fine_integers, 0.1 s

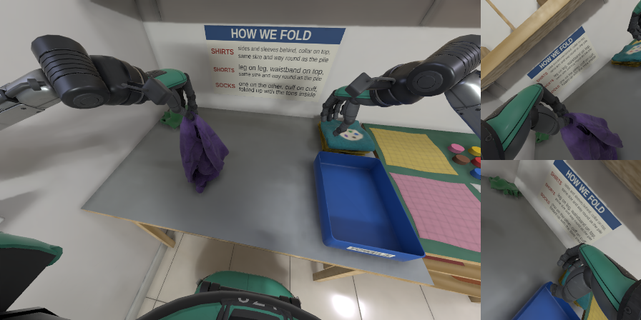R 520 -175 257, 10 2 -99, 94 32 10, 40, tips 15 19 124, 21 74 125, 4 74 125, -13 75 122, -28 76 109. L 465 193 305, 35 -10 -93, -90 23 -36, 0, tips 16 -34 125, 22 -48 125, 8 -48 126, -13 -47 122, -28 -49 109. Base. Head 9 43. Camera 128 13 528, 64 11 -76, 15 -99 -2
51959,-17518,25666,17901,24967,1162,3997,1505,1928,12431,2101,7424,12522,395,7426,12488,-1262,7497,12202,-2780,7648,10934,46483,19302,30533,-17734,22824,-4398,0,1642,-3355,12500,2194,-4807,12487,765,-4818,12576,-1277,-4705,12200,-2766,-4876,10916,0,0,0,1514,7511

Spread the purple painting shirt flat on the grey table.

51512,-16058,24919,17403,25336,1185,4015,1514,1908,12432,2098,7428,12519,398,7346,12484,-1260,7506,12201,-2773,7580,10933,47426,18664,25946,-18059,22632,-4158,0,1900,-6999,10848,1895,-3107,11616,531,-3834,12043,-1276,-4695,12196,-2771,-4870,10916,10,1,1,1490,7503
